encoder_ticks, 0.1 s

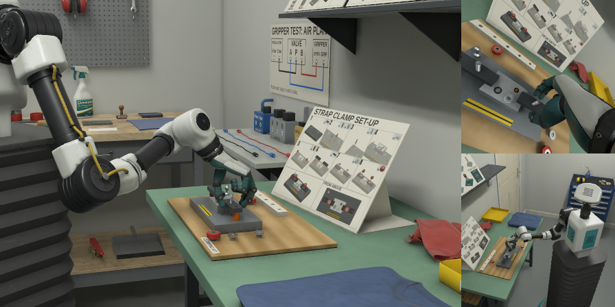R joints -4 28 113 3 -80 45, 411 -399 74, 0 0 -100, 82 -58 0, 37, tips 15 20 124, 24 73 126, 6 73 126, -10 41 62, -22 40 56. Torso joints 437. Base. Camera -741 -1287 481, 77 60 -19, 61 -79 0
2001,2363,3335,2079,1141,2556,37,15,20,124,24,73,126,6,73,126,-10,41,62,-22,40,56,437,0,0,2048

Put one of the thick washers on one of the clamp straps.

2001,2363,3335,2079,1141,2556,36,15,21,124,24,72,125,6,73,126,-10,41,65,-22,40,58,437,0,0,2048
